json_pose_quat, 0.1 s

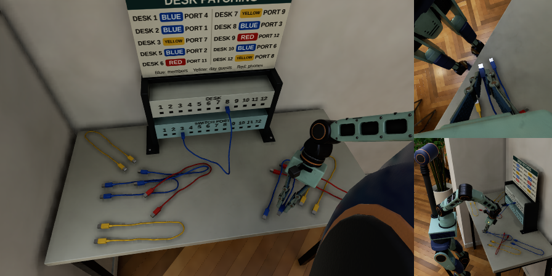R 349 -10 71, -32 23 -92, 59 80 0, 13. Base. Camera -2 252 820, 64 -1 -77, 1 -100 2
{"arm": {"position": [0.349, -0.010, 0.071], "rotation": [0.190, -0.307, -0.931, -0.063], "gripper": 0.013}, "base": [0.000, 0.000, 0.000]}

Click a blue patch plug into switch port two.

{"arm": {"position": [0.369, -0.016, 0.114], "rotation": [0.189, -0.380, -0.901, -0.083], "gripper": 0.000}}
